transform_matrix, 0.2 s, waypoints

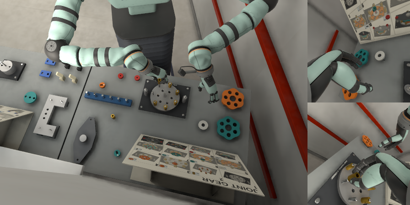R 425 27 86, 0 0 -100, 34 94 0, 8, tips 13 29 104, 20 49 105, 5 49 105. L 539 204 120, 0 0 -100, -87 -50 0, 51, tips 13 -7 105, 20 -71 106, 5 -71 105. Base. Camera 851 -31 924, -36 2 -93, 14 99 -3
right matrix: -0.941 0.340 0.001 0.425 0.340 0.941 -0.001 0.027 -0.001 -0.001 -1.000 0.086; gripper: 0.008; thumb: 0.013 0.029 0.104; index: 0.020 0.049 0.105; middle: 0.005 0.049 0.105
left matrix: 0.501 -0.865 0.003 0.539 -0.865 -0.501 -0.002 0.204 0.003 -0.002 -1.000 0.120; gripper: 0.051; thumb: 0.013 -0.007 0.105; index: 0.020 -0.071 0.106; middle: 0.005 -0.071 0.105
base: 0.000 0.000 0.000

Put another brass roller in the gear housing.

right matrix: -0.941 0.340 0.011 0.425 0.340 0.941 0.005 0.026 -0.008 0.008 -1.000 0.082; gripper: 0.000; thumb: 0.013 0.035 0.102; index: 0.020 0.046 0.104; middle: 0.005 0.045 0.103
left matrix: 0.500 -0.866 0.004 0.539 -0.866 -0.500 -0.002 0.204 0.004 -0.002 -1.000 0.120
